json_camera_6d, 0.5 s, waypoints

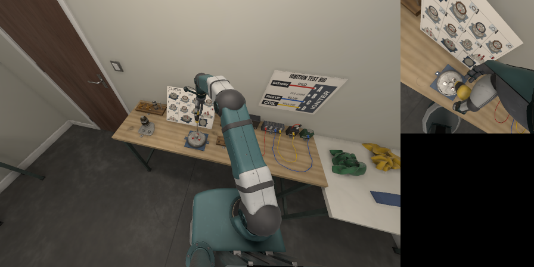R -19 -129 897, -19 93 31, 25 -26 93, 66, tips 15 6 124, 24 87 125, 6 88 125. Base. Head 1 54. Camera 925, 0 -59 -81
{"arm": {"position": [-0.019, -0.129, 0.897], "rotation": [-0.950, -0.253, 0.184, 0.250, -0.260, 0.933], "gripper": 0.066, "thumb": [0.015, 0.006, 0.124], "index": [0.024, 0.087, 0.125], "middle": [0.006, 0.088, 0.125]}, "base": [0.000, 0.000, 0.000], "head": [0.017, 0.943]}

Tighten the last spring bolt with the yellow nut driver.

{"arm": {"position": [-0.022, -0.128, 0.896], "rotation": [-0.667, 0.603, -0.438, -0.594, -0.076, 0.801], "gripper": 0.066, "thumb": [0.015, 0.007, 0.124], "index": [0.024, 0.086, 0.125], "middle": [0.006, 0.088, 0.125]}, "base": [0.000, 0.000, 0.000], "head": [0.015, 0.941]}
